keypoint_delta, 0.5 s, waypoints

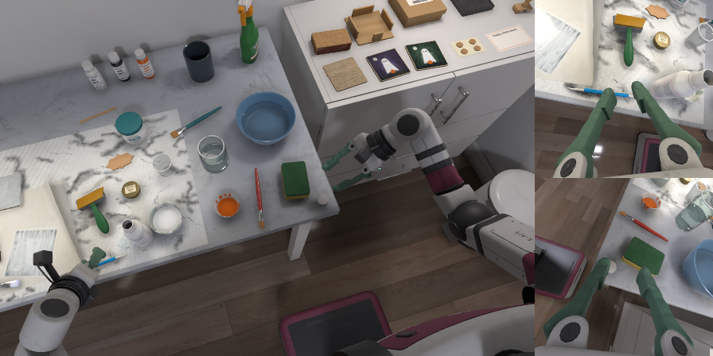R 157 774 352, -67 70 -24, -38 -4 92, 44. L -399 790 152, -14 76 63, 70 -37 61, 26. Camera 868, -1 91 41, 100 1 0

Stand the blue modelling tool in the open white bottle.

R500500500 L498483537467543444508534415
